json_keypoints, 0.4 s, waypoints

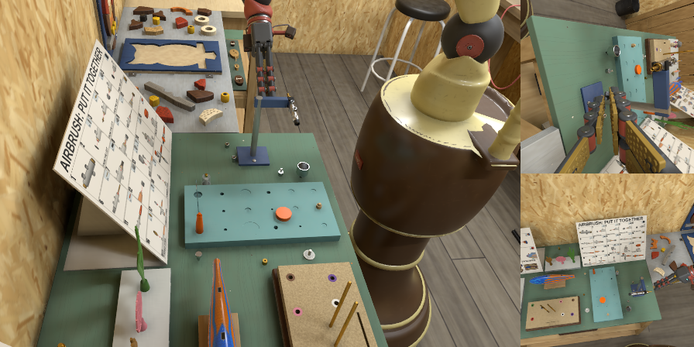R 478 -52 128, -9 78 -62, 7 63 78, 7. Base. Camera 634 854 713, -13 -72 -68, -99 9 10
{"arm": {"points": [488.2, -146.0, 201.9, 476.9, -60.7, 117.2, 478.9, -44.0, 137.9]}, "base": [0.0, 0.0, 0.000]}

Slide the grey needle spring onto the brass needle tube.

{"arm": {"points": [464.2, -174.6, 183.4, 455.3, -58.5, 151.8, 457.1, -54.4, 175.8]}, "base": [0.0, -0.1, 0.000]}
